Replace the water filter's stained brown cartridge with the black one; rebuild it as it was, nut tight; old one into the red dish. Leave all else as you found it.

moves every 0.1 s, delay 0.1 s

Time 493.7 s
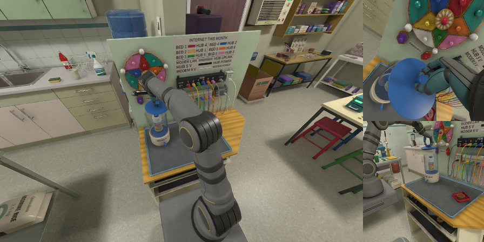C544 R466607396500600499500501600018t513524604i518554604m504556605e512564306 E482544

R494520508
R499512503
R501507500
R501505500
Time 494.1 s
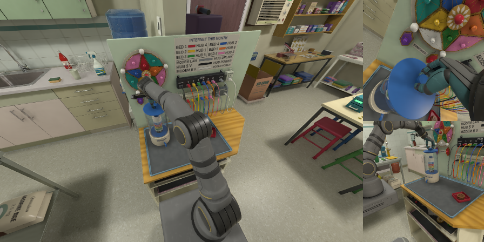C544 R463613399500600500500500600018t513524604i518554605m504556605e511566308 E482544

R501503500
hold
hold
hold
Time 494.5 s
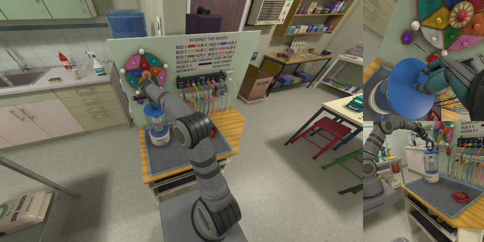C544 R463615399500600500500500600018t513524604i518554605m504556605e511566308 E482544

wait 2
R501502500499500499500
R501504500498500499500
R500506500498500498500
R500506501498500499500
hold
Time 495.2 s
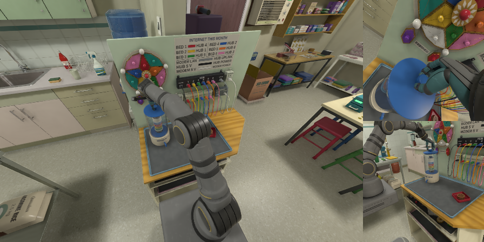C544 R463616399501600498500502600018t513524604i518554605m504556605e510567309 E482544

R501501500499500500500
hold
hold
hold
hold
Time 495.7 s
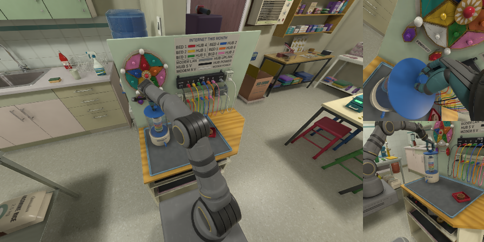C544 R463617399501600497500503600018t513524604i518554605m504556605e510567310 E482544

hold
R501501501
R501503501
R501505500
R501505500
R501505500
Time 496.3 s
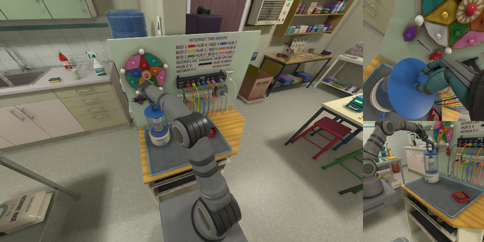C544 R463619399502600497500503600018t513524604i518554605m504556605e510567310 E482544

R501505500
R501505500
hold
hold
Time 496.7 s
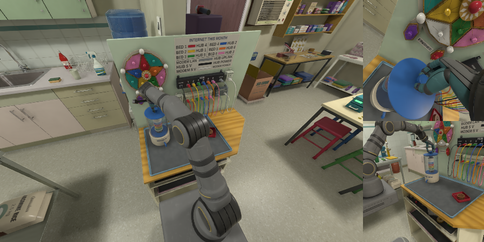C544 R463621399502600497500503600018t513524604i518554605m504556605e510567310 E482544

hold
R501499500t501508498i500495499m500497500
R501498500t500499500i500499500m500499500
Ri500501500m500501500
Rt500499500i500502500m500502500
Rt500499500i500502500m500502500
Rt500498500i500502500m500503500
Rt500491500i500509500m500508500
